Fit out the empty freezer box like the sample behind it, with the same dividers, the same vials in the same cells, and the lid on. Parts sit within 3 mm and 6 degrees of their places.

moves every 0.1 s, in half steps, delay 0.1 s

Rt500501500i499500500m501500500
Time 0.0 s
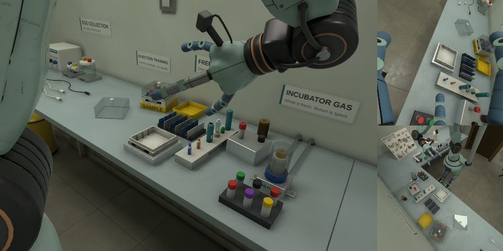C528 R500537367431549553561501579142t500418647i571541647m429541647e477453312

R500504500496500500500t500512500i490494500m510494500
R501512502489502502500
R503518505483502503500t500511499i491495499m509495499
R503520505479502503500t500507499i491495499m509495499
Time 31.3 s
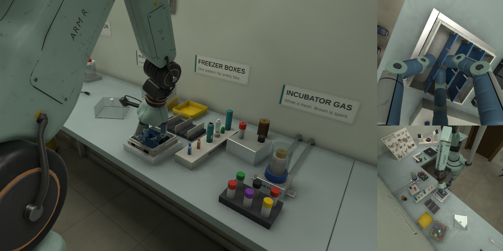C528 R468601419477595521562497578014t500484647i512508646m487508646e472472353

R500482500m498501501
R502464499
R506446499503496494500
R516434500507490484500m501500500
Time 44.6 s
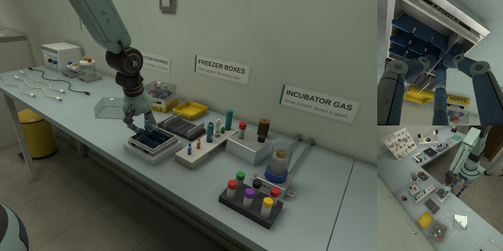C528 R467597428514596525421496561012t500484646i512508646m489507646e428466371

Ri502500501
R500496500
R500480500t500499501i501500500
R504464502t500501500
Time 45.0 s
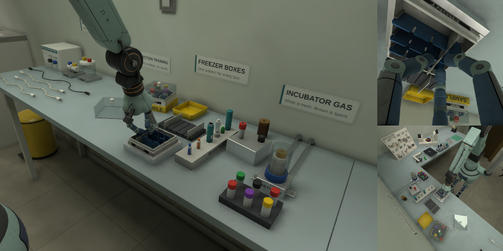C528 R467596428514596525421496561017t500481647i514508647m487508647e427465371

R525454511t500503500
R551454523500502496500
R575470537500502493500
R592486546502500492500
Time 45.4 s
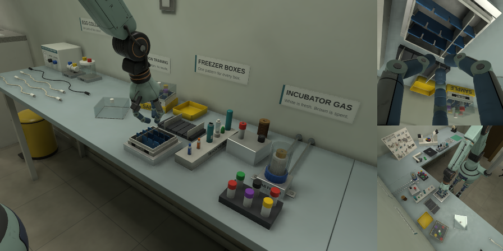C528 R474587431516595525422497562016t500484647i514508646m487508647e426463368

R599500546501500495500
R598508545
R590516542
R579524540500500500500
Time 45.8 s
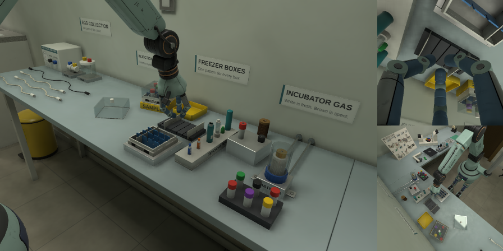C528 R495587441519595525421499562015t500484647i514508646m487508647e435472374

R556528528
R532528516500500500500
R515518505
hold
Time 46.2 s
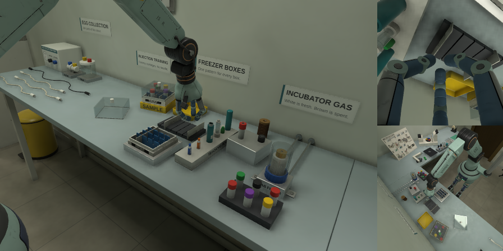C528 R505593446518595524421499562015t500484647i514508646m487508647e444482380

R500500500
hold
R501504502
R507524508
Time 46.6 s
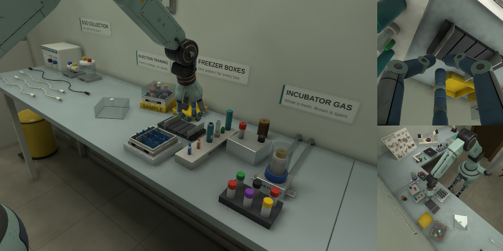C528 R506593446518595525421499562015t500484647i514508646m487508647e444483380

R511546515
R509546511
R502530503501502497500
R500520500
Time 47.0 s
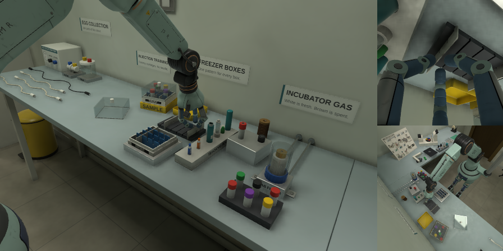C528 R507601449518595525422499562015t500484647i514508646m487508647e447488383

R499518498500500500500
R500512500
hold
hold
